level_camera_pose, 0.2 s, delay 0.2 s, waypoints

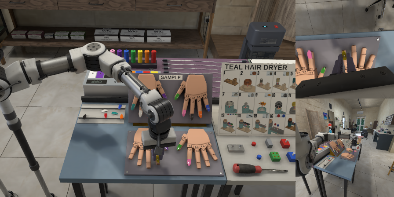R 47 757 585, 0 100 0, -99 0 -17, 12. Base. Camera 1665, 1 64 77, 100 -2 0
R512689396500600500401500483012 B500500500

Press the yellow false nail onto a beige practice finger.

R513691396501600500401501483000
